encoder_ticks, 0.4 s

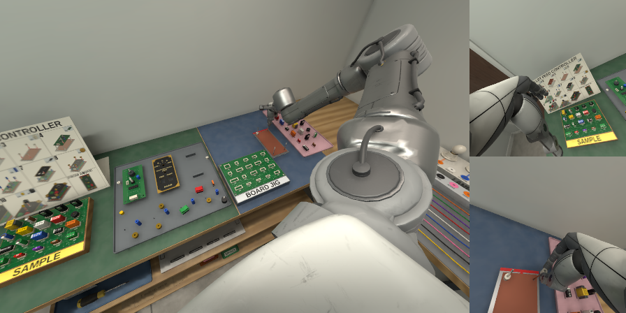R joints 69 91 -118 95 30 -31 112, 576 -667 70, 3 -3 -100, 76 -65 4, 1, tips 16 38 134, 17 62 135, 7 48 69, -11 45 62. L joints 52 73 -16 126 73 -100 54, 579 344 417, 0 0 -100, -100 0 0, 104, tips 9 10 133, 25 -112 135, 6 -113 135, -11 -113 131. Torso joints 820. Base. Head -39 48. Camera 116 -51 636, 51 -42 -75, -63 -77 0
2839,3081,710,3129,2384,1697,3322,1,16,38,134,17,62,135,7,48,69,-11,45,62,2642,2883,1865,3484,2883,913,2661,104,9,10,133,25,-112,135,6,-113,135,-11,-113,131,820,0,0,2048,1601,2598

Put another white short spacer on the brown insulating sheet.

2810,3062,716,3106,2353,1709,3358,0,17,45,132,18,56,133,7,48,69,-11,45,62,2642,2883,1864,3484,2882,913,2661,104,9,10,133,25,-112,135,6,-113,135,-11,-113,131,821,0,0,2048,1602,2598
